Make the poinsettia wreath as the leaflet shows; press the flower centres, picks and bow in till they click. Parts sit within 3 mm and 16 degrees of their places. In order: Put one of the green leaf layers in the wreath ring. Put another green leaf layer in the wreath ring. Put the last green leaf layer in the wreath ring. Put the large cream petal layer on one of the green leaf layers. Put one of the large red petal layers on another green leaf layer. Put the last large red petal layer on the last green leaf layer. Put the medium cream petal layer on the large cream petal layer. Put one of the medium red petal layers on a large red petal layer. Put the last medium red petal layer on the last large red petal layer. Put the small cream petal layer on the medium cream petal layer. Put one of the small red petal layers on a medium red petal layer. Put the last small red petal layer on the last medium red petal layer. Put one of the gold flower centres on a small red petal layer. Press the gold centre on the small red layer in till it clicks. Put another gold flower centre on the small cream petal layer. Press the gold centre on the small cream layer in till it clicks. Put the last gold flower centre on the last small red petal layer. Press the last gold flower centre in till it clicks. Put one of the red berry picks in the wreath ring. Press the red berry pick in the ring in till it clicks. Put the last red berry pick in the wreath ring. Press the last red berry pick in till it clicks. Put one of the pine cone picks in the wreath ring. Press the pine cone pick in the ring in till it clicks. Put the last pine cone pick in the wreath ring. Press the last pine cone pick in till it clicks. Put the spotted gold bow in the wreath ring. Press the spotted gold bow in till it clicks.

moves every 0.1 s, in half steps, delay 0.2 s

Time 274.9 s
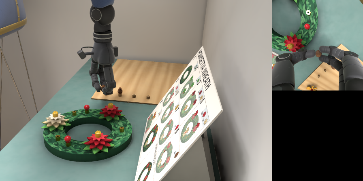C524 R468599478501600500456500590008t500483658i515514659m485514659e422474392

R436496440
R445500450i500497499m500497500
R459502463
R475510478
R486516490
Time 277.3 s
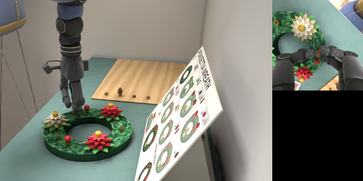C524 R449605459500600500457500590009t500482659i515513659m485514660e395479375

R497502502
R498502501
R498502501
R498502501
R498504504
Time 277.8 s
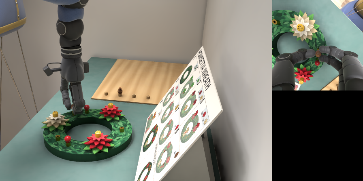C524 R449606459500600500457500590009t500482659i515513659m485514660e395480375

R498504504
hold
R498496501502500499500
R498496501
hold
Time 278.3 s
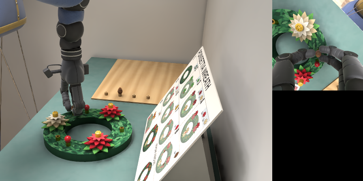C524 R449608459500600500457500590009t500482659i515513659m485514660e396481376

Rt500501499i500499500m500499499
Rt500499500i500499500m500499500
Rt500498500i500502500m500501500
Rt500497500i500503500m500503500
Rt500496500i500504500m500504500
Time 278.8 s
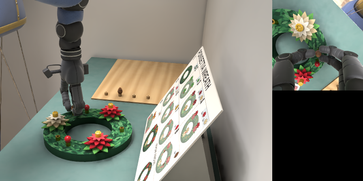C524 R449608459500600500457500590010t500482659i515513660m485514661e395481375

Ri500506500m500506500
hold
hold
Rt500500499m500501499
hold
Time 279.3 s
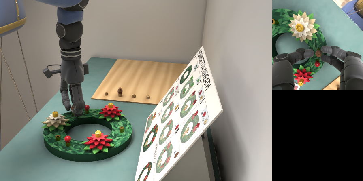C524 R449608459500600500457500590021t500477659i515520660m485521661e395481375

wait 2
R500490503e497490500
R500480503e493488497
R498472504
R493468507
R492474516
R487486526
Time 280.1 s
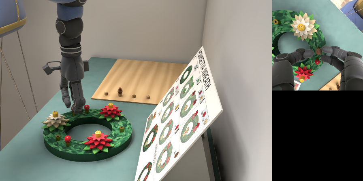C524 R449604459501600500457500590021t500478658i515521660m485521660e394479375

R488500525
R495514513
R496518505
R496514501t500500502
R496514501
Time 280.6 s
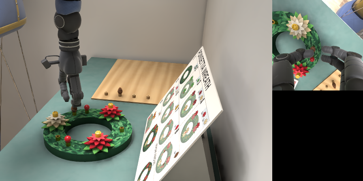C524 R447603463501600500457500590020t500478657i515521660m485521660e397478376

Rt500498504
Rt500497505
Rt500497506
Rt500497507
R497504502t500495507i500501500
R495490503t500494507
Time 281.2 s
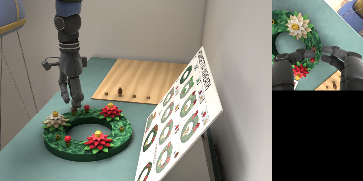C524 R447603463501600499457501590018t500480655i515521660m485521660e397479376

R501482509501502502500t500494507e496492498
R510480518501506502500t500495504e514484510
R521482534501512502500t500499500
R536484551500518500500t500502496
R549488566500522500500t500503496
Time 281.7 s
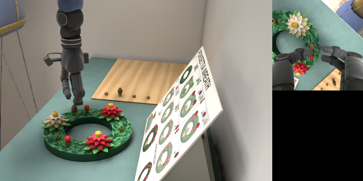C524 R449600465500600500460500592025t500474663i515521660m485521660e399477377

R560492578500528500500
R564496584500530500500e589494564
R563498586500530500500e587496571
R565498586500530497500e579504567
R563500583500530497500e573508569
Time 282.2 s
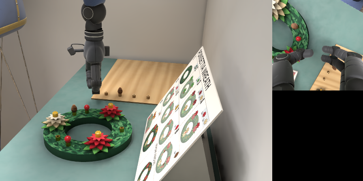C524 R464598484499600500484500599022t500477659i515521660m485521660e421474392

R558504579502528499500e565508564
R548510569500524500500
R537510550499518498500
R524516534500514497500
R511516519
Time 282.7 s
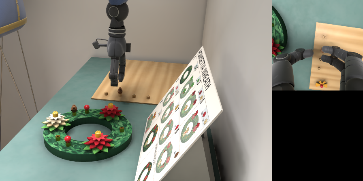C524 R481600505499600499509501600022t500477659i515522660m485521660e442475411

R502512506502502499500
R500508503
hold
R498502504
hold
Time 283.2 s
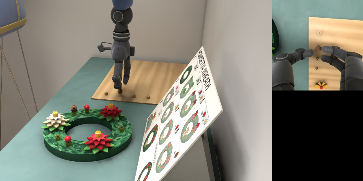C524 R483604508500600500514500599022t500477659i515522660m485521660e446478415

hold
hold
R498498501
hold
R498500501
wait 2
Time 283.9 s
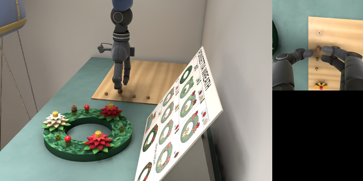C524 R483605508500600500514500599022t500477659i515522660m485521660e446479415

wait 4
R497512502
R494528502
R494530502
R498524501e502514503
R498516501
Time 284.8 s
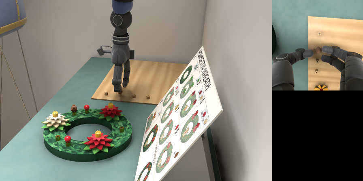C524 R483608508500600500514500599022t500477659i515522660m485521660e446482416

R498506501
hold
hold
R498498504t500504500i500496500m500496500
Rt500505500i500495500
Ri500495500m500496500
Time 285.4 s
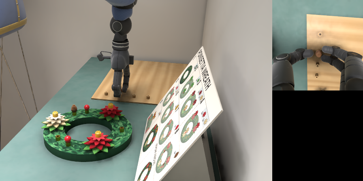C524 R483612508500600500514500599022t500477659i515522660m485521660e447483416

Rt500504500i500495500m500495500
Rt500503500i500495500
Rt500500499m500496500
Ri500500499m500500499
R498498501t500502498i500500499m500499499
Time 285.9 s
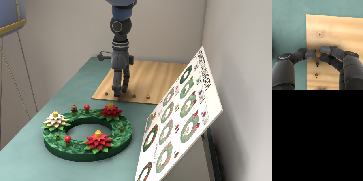C524 R483613508500600500514500599010t500482659i515515660m485515660e447483416

Rm500500499
Rt500504499i500498500m500498500
Rt500503499m500498499
Rm500497499
hold
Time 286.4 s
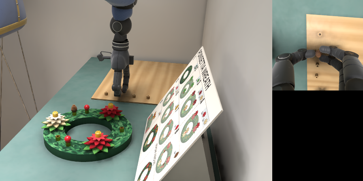C524 R483613508500600500514500599010t500483658i515514660m485515660e447483416

Rt500502500
R498494501
R498490501
R498482504
R497474502
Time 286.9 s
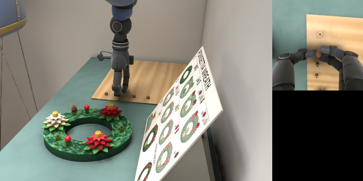C524 R483612508500600500514500599009t500483659i515514660m485515660e447483416

R495464493500502500500
R490458482498504501500
R480460461498506501500
R472466439500508500500e448480444
R462474419500510500500e431484426
